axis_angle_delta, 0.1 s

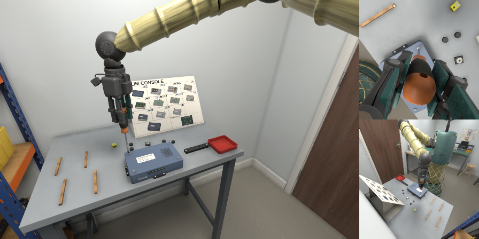R 835 -180 216, 2 -1 -100, 32 -95 1, 31. Base. Camera 329 110 472, 57 -70 -44, -77 -63 1

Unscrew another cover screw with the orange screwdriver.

position: 0.1 -0.2 -0.4; rotation: 0.01 0.02 1.00 27.0; gripper: 2.2
base: 0.0 0.0 0.0
